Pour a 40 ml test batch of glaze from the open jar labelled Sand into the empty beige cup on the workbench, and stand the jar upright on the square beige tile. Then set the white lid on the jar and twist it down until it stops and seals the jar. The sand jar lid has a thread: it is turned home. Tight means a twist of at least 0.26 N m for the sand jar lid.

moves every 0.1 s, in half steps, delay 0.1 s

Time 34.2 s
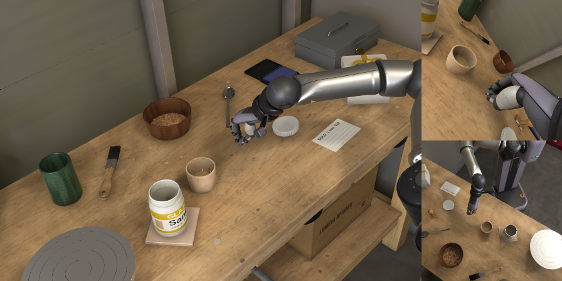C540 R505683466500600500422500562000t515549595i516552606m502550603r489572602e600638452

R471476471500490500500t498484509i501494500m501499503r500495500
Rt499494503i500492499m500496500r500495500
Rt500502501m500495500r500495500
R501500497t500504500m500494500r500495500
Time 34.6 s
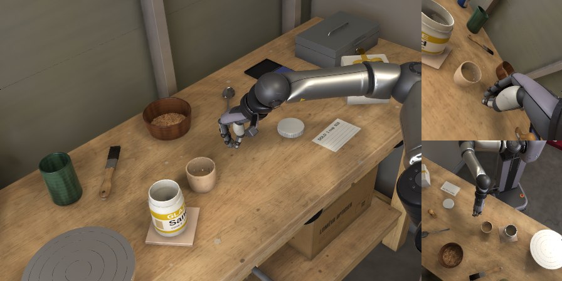C540 R499679461500600500418500557001t513533605i517544606m503549605r489567602e594641454

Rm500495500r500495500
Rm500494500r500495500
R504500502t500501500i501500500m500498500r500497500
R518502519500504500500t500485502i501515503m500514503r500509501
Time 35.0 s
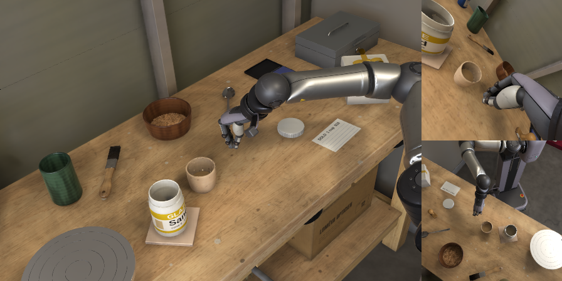C540 R499679461500600500418500557000t512535605i518544606m503543606r489561602e594641454

R536504538500508500500t500463500i502537501m500533503r500521501
R554508562500514500500t500454496i500543497m500547497r500525499
R570512578500516500500t500464494i499531495
R580516589500518500500i499519494r500515497
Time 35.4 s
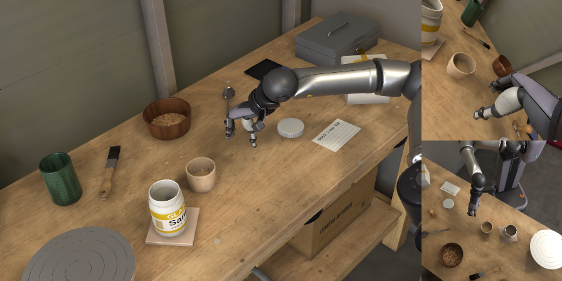C540 R507681470500600500422500562079t513493604i518583606m503586606r489585602e601639452

R584520595500520500500r500509498e556480476
R585522597500522500500
R586526598500520500500
R584532595502520499500
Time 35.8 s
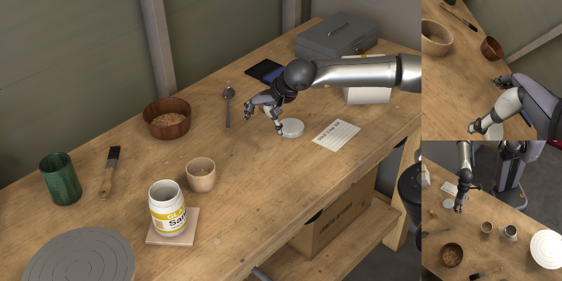C540 R522685487500600499430500571081t512486601i518590604m503593603r489594600e610636448

R582538592502518499500
R572540581502516499500i500503498
R561536568500514500500
R548532552500510500500
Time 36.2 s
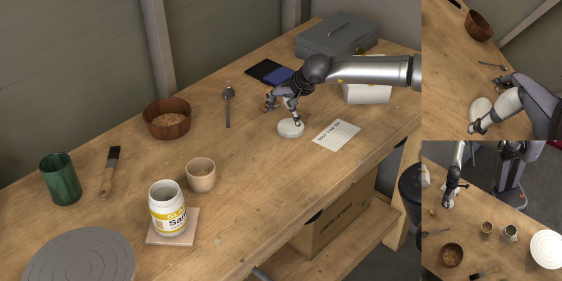C540 R534691501500600500437500577081t512486601i518590604m503593603r489594600e614637446

R533524538502508499500
R519514521
hold
R500500500500500500500
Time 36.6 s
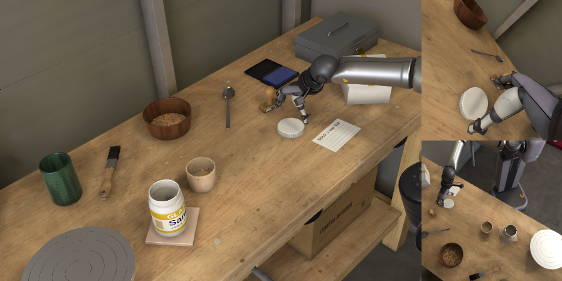C540 R540695507500600500440500580081t512486601i518589604m503593603r489594600e615639446

hold
hold
hold
R499512498
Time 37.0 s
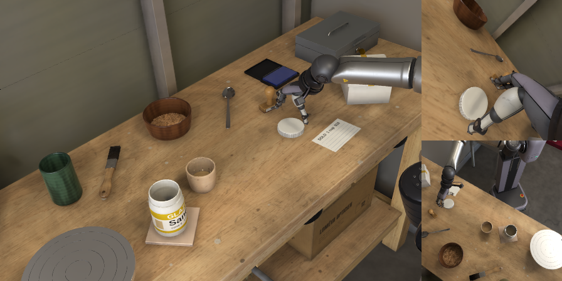C540 R540695507500600500440500580081t512486601i518589604m503593603r489594600e615639446

R499528498
R499542498e492504506
R499546498e489500505
R500542500e489500505
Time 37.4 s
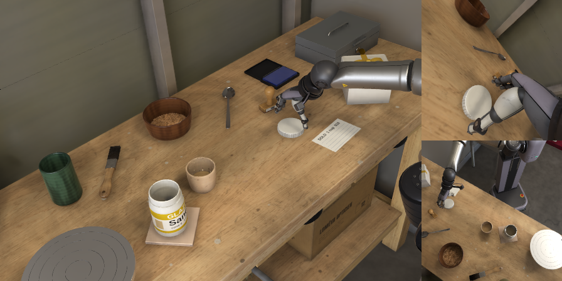C540 R540701508500600500440500580081t512486601i518590604m503593603r489594600e614640447

R502536499t500502502i500499501m500497502r500496502e492506506
R499528498t500504501i500497501m500499500
R499520498t500515504i500491503m500495501
Rt500503501i500501500m500499500
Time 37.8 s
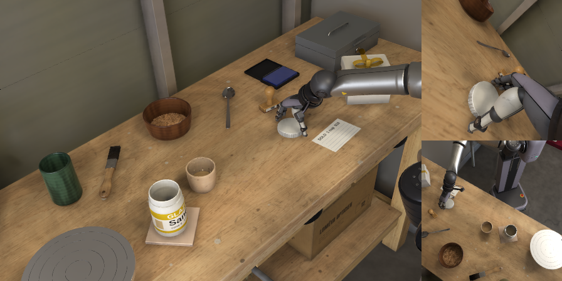C540 R540707508500600500440500580081t512491603i518586605m503591604r489590602e613640448

Rt500499500m500499501
R498500497
Rt500498500i500497500m500497501r500496500
Rt500501501i500495501m500496501r500495500
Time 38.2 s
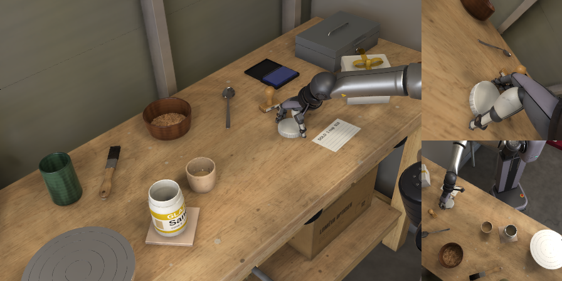C540 R540707508500600500440500580081t512490603i518588605m503590605r489590602e613641448

Rt500509501i500496500m500495500
Rt500506501i500500499m500495500r500496500
Rt500502501i500505499m500496500r500495500
Ri500506498m500495500
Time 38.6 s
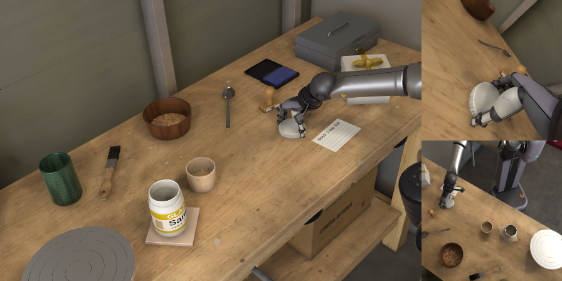C540 R540707508500600500440500580076t512494604i518581607m503583605r489583602e613641448

Rm500495500r500495500
Rm500495500r500495500
Rm500495500r500495500
Rt500508502i500499500m500498500r500501500
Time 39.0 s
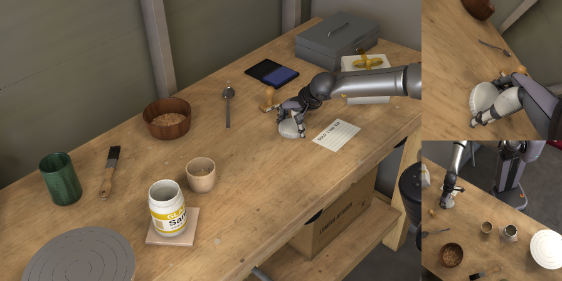C540 R540707508500600500440500580075t512493604i517583606m503579605r490577602e613641448

Rt501528502i500489502m500494500r500502500
Rt502546498i500479502m500488499
Rt503550494i499477501m501485498
Ri499476501m501484498
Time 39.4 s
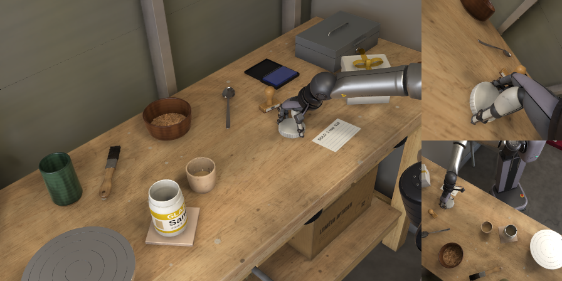C540 R540707508500600500440500580069t512499606i518581607m503579605r489578602e613640448

Ri499476501m501483498
Ri499476501
hold
hold
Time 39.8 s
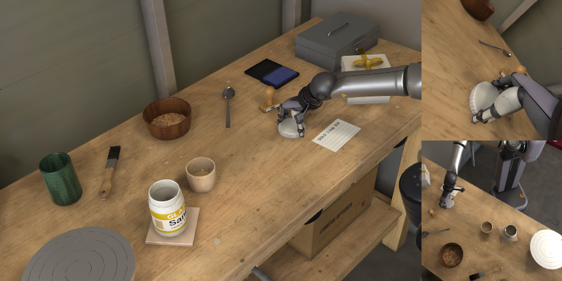C540 R540707508500600500440500580068t512499606i518581607m503579605r489578602e613640448

R492490491500498500500
R482478481500494500500
R468460466500488500500
R457446454500484500500
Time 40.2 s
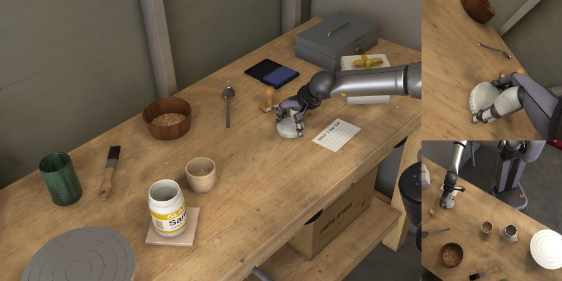C540 R538704505500600500438500578068t512499606i518580607m503579605r489578602e613640447

R444438439500482500500
R432436428500480500500
R423438419500478500500
R418442415500478500500
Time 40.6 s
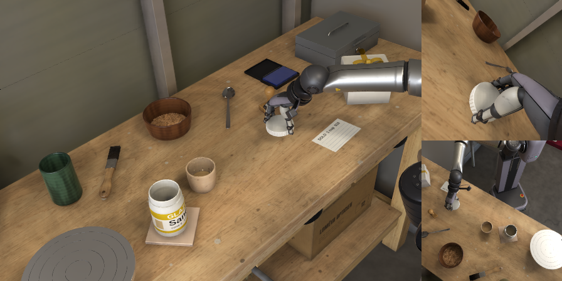C540 R527694494500600500429500570068t512499606i518580607m503579605r489578602e612639448

R417448414500478500500e464498515
R419450413500478500500e458500516
R419452413500478500500e452504518
R419452413500480500500
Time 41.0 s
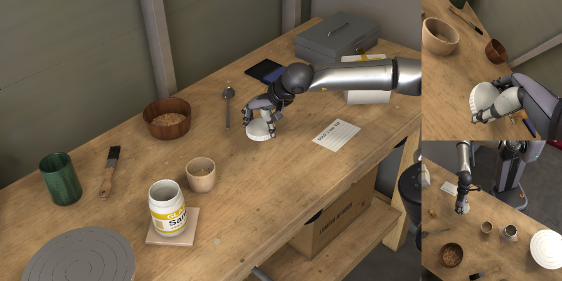C540 R513685480500600500420500561068t512499606i518580607m503579605r489578602e606639451

R416452412500480500500
R416454412500480500500
R416454412500478500500
R417454414500478500500
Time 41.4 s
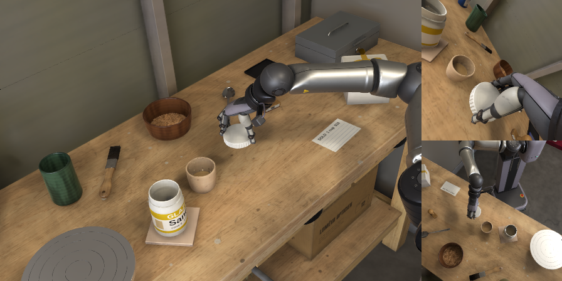C540 R498677465500600500414500550068t512499606i518580607m503579605r489578602e593643454

R418456411500476500500
R418458411500476500500
R415464410500472500500
R414470409500468500500
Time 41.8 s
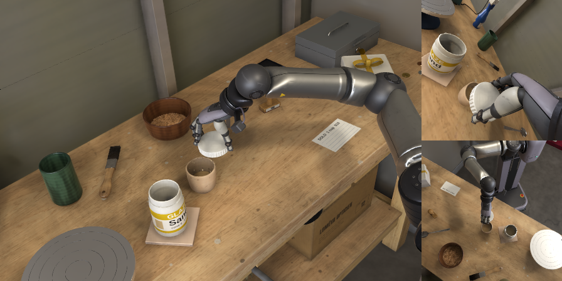C540 R484670450500600500407500537068t512499606i518580607m503579605r489578602e576649456

R413476407500464500500
R415482408500462500500
R423486415501464502500
R432492425501468502500
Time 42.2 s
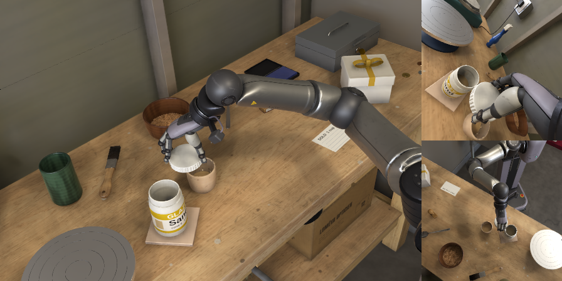C540 R471667436501600500402501519068t512499606i518580607m503579605r489578602e561653453

R445494441499474503500
R458494453498480501500t503546494i497476501m502483498
R475496471500488500500
hold
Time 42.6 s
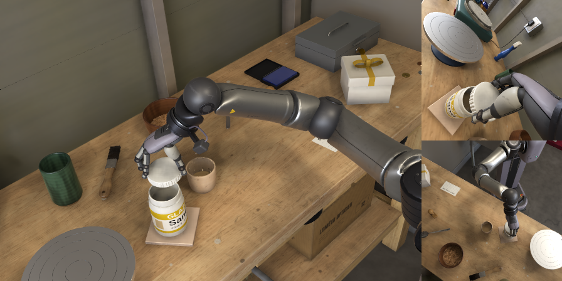C540 R461666426500600500400500503068t512499606i517580607m503579605r489578602e548655447

R498498497501498502500
hold
hold
R505512494507500510500
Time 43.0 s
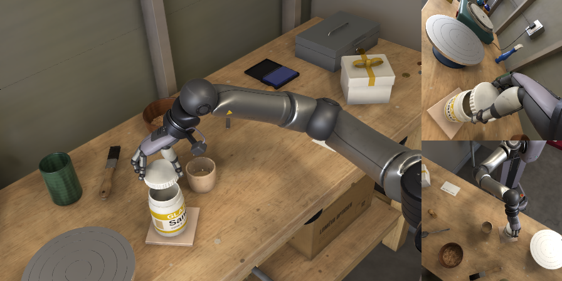C540 R460666426500600500400500502068t512499606i516580607m503579605r489578602e548655447

R509528492514502517500e539496522
R512540489520500523500e546502522
R513540491519500521500e546502522
R509534492514500517500
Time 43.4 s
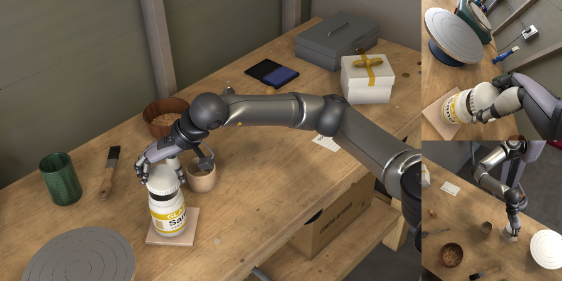C540 R461671425489599510401488501068t512499606i516580607m503579605r489578602e554655450

R505528494508500512500
R502520496
R501514497
R495506503
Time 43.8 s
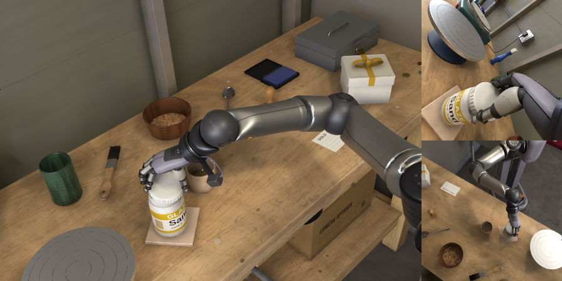C540 R462675425484598513401483501068t512499606i516580607m503579605r489578602e557655451

R492504506
R490502507497500495500
R492502506493500490500
R492504506487500485500
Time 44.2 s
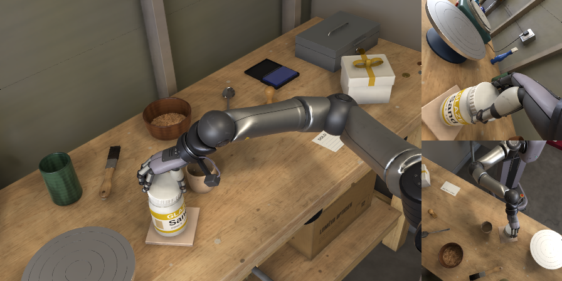C540 R460676426486598511401486501068t513499606i516580607m504579605r489578602e556656451

R493506505484500480500
R495510503484500480500
R497512499486500483500t502546494i500476501
R499508498490500490500
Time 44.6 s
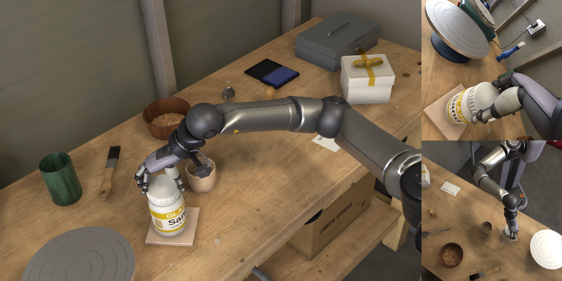C540 R459678427496600503400496502068t513499606i516580607m504579605r489578602e553656449

hold
hold
hold
hold
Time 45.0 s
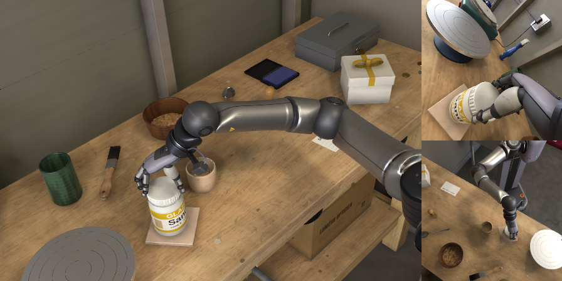C540 R459679426499600500400499502068t512499606i517580607m504579605r489578602e551656449

hold
R500504500502514499500
R500508500502530499500
R499510498502552499500
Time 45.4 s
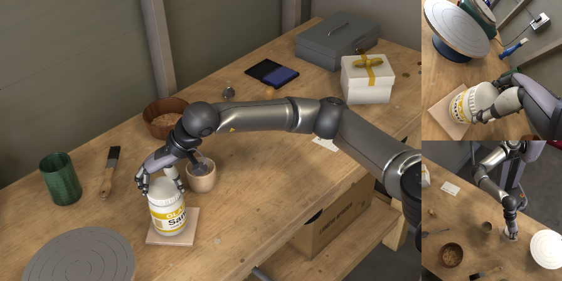C540 R459679427499600500400499509069t512499606i517580607m504579605r489578602e551656449

R497510499499572498500
R498510501499590498500e460510477
R497508502499602498500m500484499
R497508502501608497500
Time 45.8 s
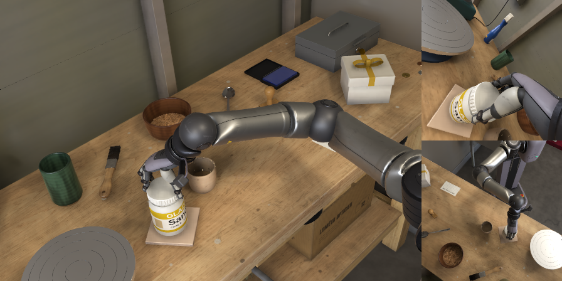C540 R459679427499600500412499547069t512499605i518580607m504579605r489578602e548656447

R497510502501610497500
R498510501501612497500e431484445
R499510503499612498500e436470445
R499510503501612497500
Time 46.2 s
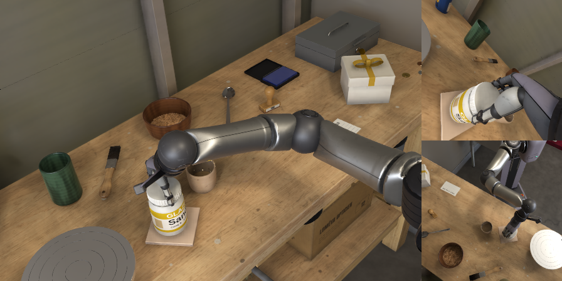C540 R459679427499600500465500594069t512498605i518580607m503579606r489578602e534654437

R501512502501608497500
R501512502501600497500e456420436
R502508503499586498500t503535499i499482502m500488500e467420440
R502504503498558501500t501512501i500494501m500496500e479450459
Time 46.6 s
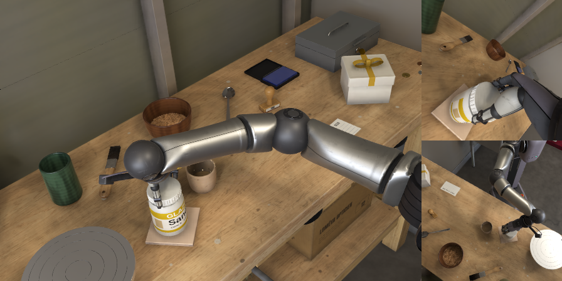C540 R459679428500600501518499598069t512499605i518580607m503579606r489578602e527646429

R501502502t500499500i500501500m500501500r500501500
R500500500t499498500i500503500m500502500r500503500
R500500500499500498500t500498500i500504499m500504500r500504500
R501498497500488500500t500498499i500505498m500504500r500505500e507488507
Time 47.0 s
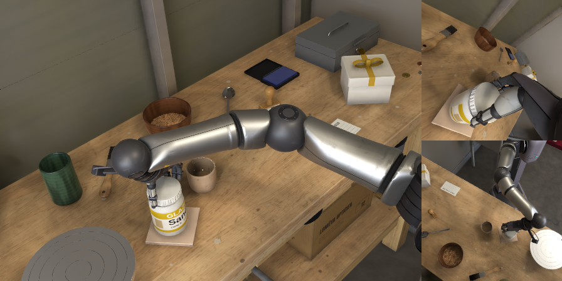C540 R459679428500600500536500593075t511494604i518582606m503581606r489581602e524640423

R501498494500474500500t501493497i500513494m500512498r500512498
R502496492500452500500t501490496i500512495r500511498e532464529
R503496493500430500500t501493497i500511495e543458541
R503496493500410500500i500504498r500503499
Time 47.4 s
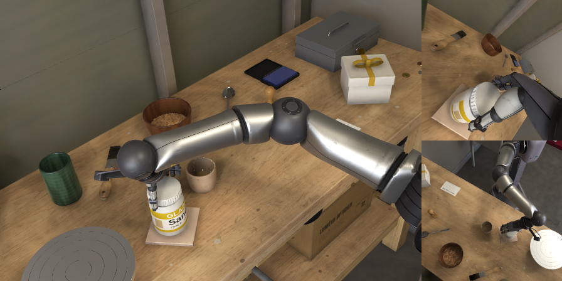C540 R458679428500600501512499599081t513486601i518591603m503593604r489593601e528635427

R504498495500398500500
R504498495500392500500i500501499
R504498495500392500500
R504498495500392500500
